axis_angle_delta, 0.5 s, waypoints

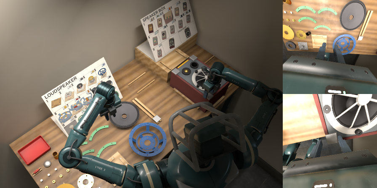R 452 -312 173, 0 1 -100, 40 -92 -1, 52. L 409 271 311, 1 0 -100, 25 -97 0, 26. Base. Camera -285 357 1430, 55 -20 -81, -34 -94 0

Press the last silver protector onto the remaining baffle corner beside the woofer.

right position: 1.7 20.0 1.5; rotation: -0.87 -0.10 0.48 0.9
left position: 0.0 0.0 0.0
base: 0.0 0.0 0.0
